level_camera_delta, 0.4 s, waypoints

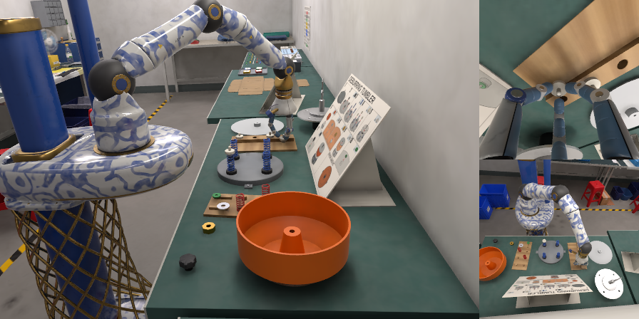R 140 461 1265, 0 99 13, -34 -12 93, 24, tips 0 -20 147, 17 10 147, -17 10 147. Base. Camera 506, -2 40 91, 100 6 0

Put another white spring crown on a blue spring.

R500500500500500500487t500508500i494496500m505497500 B500500500
